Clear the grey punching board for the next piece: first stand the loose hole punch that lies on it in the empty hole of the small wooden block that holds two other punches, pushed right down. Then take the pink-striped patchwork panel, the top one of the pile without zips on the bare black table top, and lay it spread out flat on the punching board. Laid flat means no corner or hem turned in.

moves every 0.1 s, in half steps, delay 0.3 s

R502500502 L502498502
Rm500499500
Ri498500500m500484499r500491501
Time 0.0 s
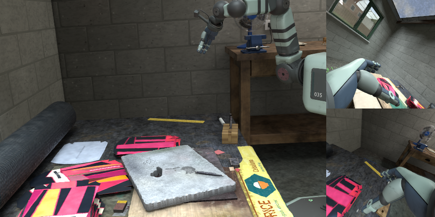C515 R534536633452588497511509599081t513490603i518589604m503590605r489590602e614494628 L637568441402500519519514597081t513510603i518411604m503411605r489410602e741588501

Ri496500500m500463488r500464495
Ri496500500m501453468r502446473
Ri497500500m502465463r502457456
Rr502480461
Rr501497479
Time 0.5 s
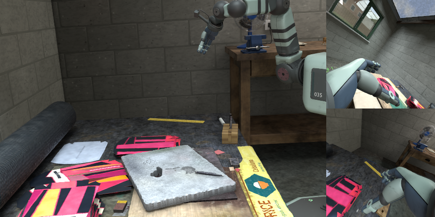C515 R534537633452588497511509599073t513490603i515589604m503562599r489565601e614494627 L637568441402500519519513597081t513510603i518411604m503411605r489410602e741588501

Rm500498494
Rm500500496r500500497
R498504500500496500500t500503501i500497501m500500497
R498512491502488500500t500507501i500493501
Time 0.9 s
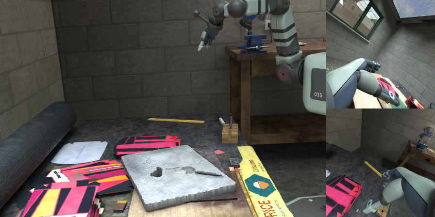C515 R534536633452588497511509599061t513489603i513589604m505537566r492533558e614494627 L637568441402500519519513597081t513510603i518411604m503411605r489410602e741588501

R496524481504478501500t500509499i500490498e511494517
R494532470504470501500t500510494i500490493e497496534
R493536466504466501500t500511489i500491489e478500553
R491538465504464501500t500511488i500491489e472504551
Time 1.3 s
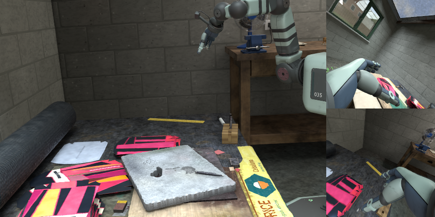C515 R534538631452588495505508600053t513494604i513583605m505536563r492533556e614494629 L637568441402500519519513597081t513510603i518411604m503411605r489410602e741588501

R491538465504464501500t500510491i500491493e477506538
R494538464506462501500t501510496i501490497e483506529
R494536464506464501500t501509498i501491499
R491536465504464501500i501494498m500500499r500501499
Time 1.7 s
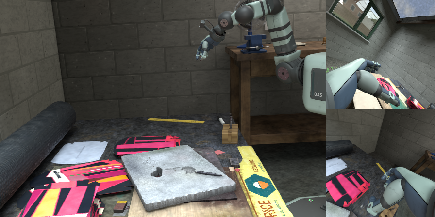C515 R532546623454588486479505598032t513509593i513569593m505536563r492533556e612494638 L637568441402500519519513597081t513510603i518411604m503411605r489410602e741588501

R491538465504464501500t500498500i500499500r500501500
R491538465506464501500t500499500i500499500
R492538463506464501500t499500500
R492536463504464501500t500503500
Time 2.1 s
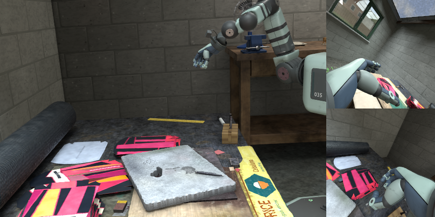C515 R530555614459588478453501589017t514518590i514560591m505536562r491534555e609495643 L637568441402500519519513597081t513510603i518411604m503411605r489410602e741588501

R494536464504462501500t500505499i501494499r500500499
R491538465504464501500t501513496i502487495m500500498r500500498
R491538465504464501500t500501500i500500501m500500501r500499500
R492536463503464503500i499506502m500500501
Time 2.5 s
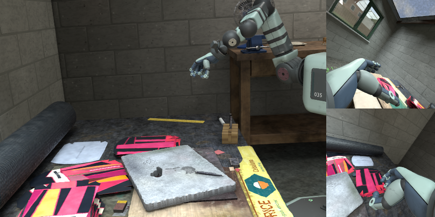C515 R529563605465589471431497572017t514518591i514559591m505536562r491534555e605496645 L637568441402500519519513597081t513510603i518411604m503411605r489410602e741588501

R492538463505464503500t500494502
R492536463506464501500
R492536463504464501500
R490536463504464501500
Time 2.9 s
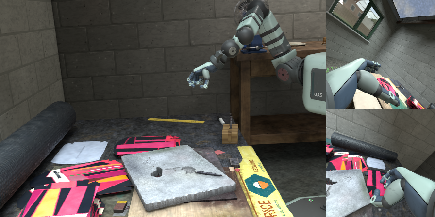C515 R527571597473590465414494551013t514521590i514557591m505536562r492533555e600499647 L637568441402500519519513597081t513510603i518411604m503411605r489410602e741588501

R490538463504462501500
R492536463504464501500
R492536463504464501500
R492536461506464501500
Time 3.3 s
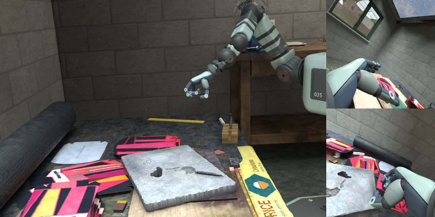C515 R525580588482591463404491525016t514520590i514559592m505536562r492533555e593503647 L637568441402500519519513597081t513510603i518411604m503411605r489410602e741588501

R492536461506464501500
R492536461504462501500
R490538463504462501500
R492538463504464501500
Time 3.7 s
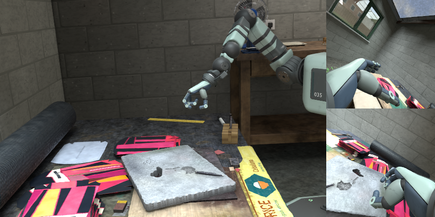C515 R524588579491593464401490498016t514520591i514559592m505536562r492533555e586508647 L637568441402500519519513597081t513510603i518411604m503411605r489410602e741588501

R492536461504464501500
R492536461504464501500
R492536461503464503500
R492536461503464503500
